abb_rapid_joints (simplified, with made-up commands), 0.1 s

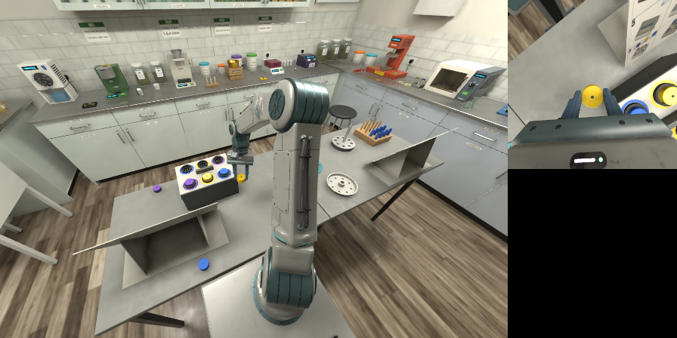R joints 32 31 29 105 -9 62 32, 494 -53 1051, -23 13 -97, 51 86 -1, 40. Torso joints 609. Base. Camera -3 116 1623, 64 -30 -71, -42 -91 0
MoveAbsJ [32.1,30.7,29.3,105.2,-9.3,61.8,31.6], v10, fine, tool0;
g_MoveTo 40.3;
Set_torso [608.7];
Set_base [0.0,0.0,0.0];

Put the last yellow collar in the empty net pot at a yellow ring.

MoveAbsJ [26.7,35.3,29.3,96.1,-9.9,66.0,35.6], v400, fine, tool0;
g_MoveTo 34.0;
